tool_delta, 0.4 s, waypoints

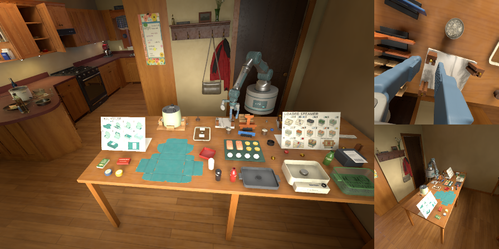R 380 829 1359, -1 100 1, -98 -1 20, 35. Base. Camera 1730, -4 55 84, 100 7 0

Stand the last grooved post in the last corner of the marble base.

R499501426 B500500500
